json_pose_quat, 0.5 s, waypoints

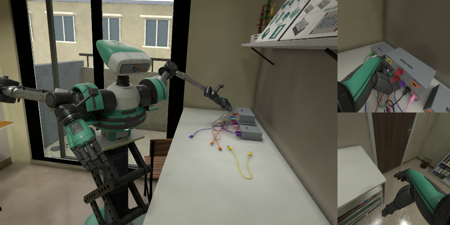R 416 -336 215, 15 44 -88, 94 -34 -1, 96, tips 15 -12 123, 21 106 124, 4 106 125, -13 107 122, -28 104 102. L 225 832 126, 69 12 -71, 17 -99 0, 15, tips 16 -26 125, 15 -68 126, 6 -43 73, -10 -40 65, -22 -40 59. Base. Camera 1010 -661 568, -66 69 -29, 71 70 5
{"right": {"position": [0.416, -0.336, 0.215], "rotation": [0.144, -0.794, -0.557, -0.194], "gripper": 0.096, "thumb": [0.015, -0.012, 0.123], "index": [0.021, 0.106, 0.124], "middle": [0.004, 0.106, 0.125], "ring": [-0.013, 0.107, 0.122], "little": [-0.028, 0.104, 0.102]}, "left": {"position": [0.225, 0.832, 0.126], "rotation": [0.033, -0.921, -0.079, -0.380], "gripper": 0.015, "thumb": [0.016, -0.026, 0.125], "index": [0.015, -0.068, 0.126], "middle": [0.006, -0.043, 0.073], "ring": [-0.010, -0.040, 0.065], "little": [-0.022, -0.040, 0.059]}, "base": [0.000, 0.000, 0.000]}

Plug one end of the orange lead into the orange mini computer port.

{"left": {"position": [0.297, 0.675, 0.117], "rotation": [-0.080, -0.897, 0.183, -0.395], "ring": [-0.010, -0.040, 0.066], "little": [-0.021, -0.039, 0.060]}}
